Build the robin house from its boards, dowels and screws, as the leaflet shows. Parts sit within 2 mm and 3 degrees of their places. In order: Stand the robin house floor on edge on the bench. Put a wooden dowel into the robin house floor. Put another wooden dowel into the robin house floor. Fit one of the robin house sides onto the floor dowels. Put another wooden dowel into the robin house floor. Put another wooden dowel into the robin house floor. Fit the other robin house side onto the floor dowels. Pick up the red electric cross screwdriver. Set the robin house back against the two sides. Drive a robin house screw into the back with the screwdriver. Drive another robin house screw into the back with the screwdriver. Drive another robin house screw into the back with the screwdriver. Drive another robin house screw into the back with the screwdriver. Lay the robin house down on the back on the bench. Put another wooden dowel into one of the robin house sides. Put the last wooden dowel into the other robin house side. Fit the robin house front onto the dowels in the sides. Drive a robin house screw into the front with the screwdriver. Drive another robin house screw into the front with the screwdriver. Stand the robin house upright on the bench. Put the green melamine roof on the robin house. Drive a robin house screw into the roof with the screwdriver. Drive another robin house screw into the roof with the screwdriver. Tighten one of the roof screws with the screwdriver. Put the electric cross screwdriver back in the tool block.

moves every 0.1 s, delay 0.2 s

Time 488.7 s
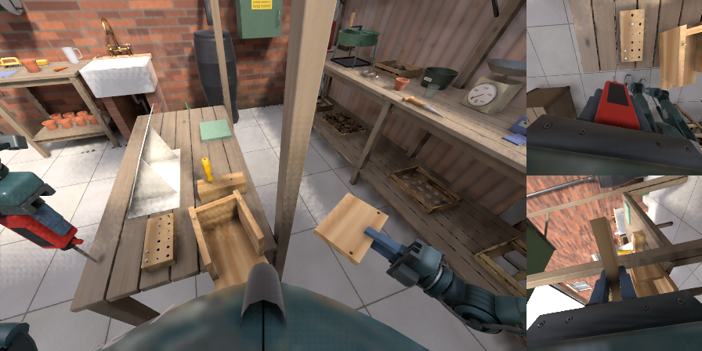C544 R559607311430500571500600500018e632547243 L397580297500600500600500501042e363540231 E500544

B490531475
B489533473
B489536471
B489537469
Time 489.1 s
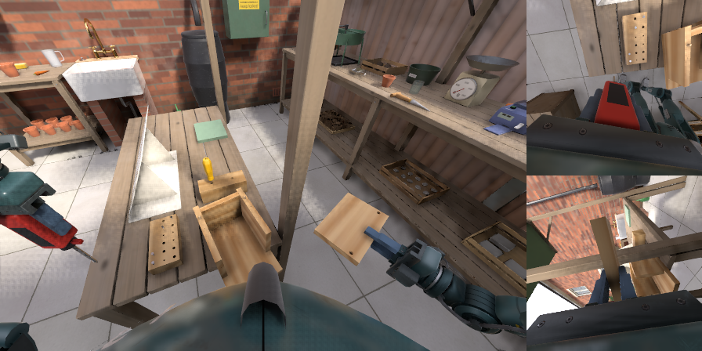C544 R559607311430500571500600500018e633547244 L397580297500600500600500501042e364540231 E500544

B489539468
B488538469
B488538468
B488537469
